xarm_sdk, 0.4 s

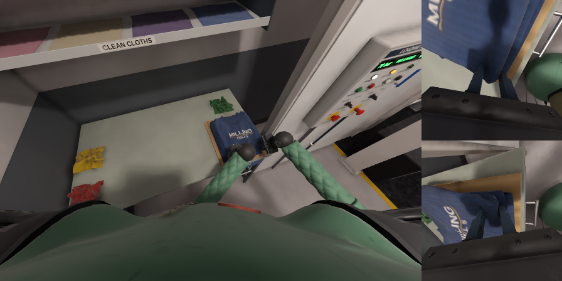R 568 -322 879, 35 22 -91, -86 -31 -40, 30. L 501 -127 879, 35 22 -91, -86 -31 -41, 30. Base. Head 0 58. Camera 125 -7 1664, 53 0 -85, 0 -100 0
right.set_servo_cartesian([568.0, -322.0, 878.8, -156.1, 4.7, -68.4])
right.set_gripper_position(231)
left.set_servo_cartesian([501.0, -127.1, 879.0, -155.9, 4.7, -68.3])
left.set_gripper_position(235)
base.move(0.0, 0.0, 0.0)
head.move(-0.1, 58.0)

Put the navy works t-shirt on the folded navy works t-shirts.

right.set_servo_cartesian([560.1, -324.2, 878.2, -162.3, 4.9, -68.9])
right.set_gripper_position(355)
left.set_servo_cartesian([493.6, -130.2, 878.6, -162.4, 4.9, -68.8])
left.set_gripper_position(359)
base.move(0.1, 0.0, 0.0)
head.move(-0.2, 57.9)
